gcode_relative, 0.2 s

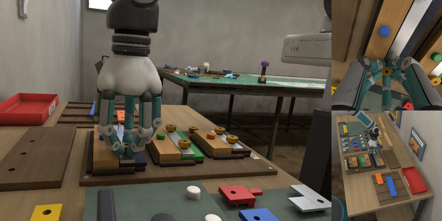R 633 148 38, 0 0 -100, -89 46 0, 19, tips 0 -17 145, 17 -5 146, 10 14 145, -11 14 145, -16 -5 145. Base. Camera 672 543 195, -24 -94 -23, -97 23 8

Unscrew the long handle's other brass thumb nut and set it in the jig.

G91 G1 X0.7 Y0.5 Z-0.2 A0.0 B0.1 C22.2 S4.0
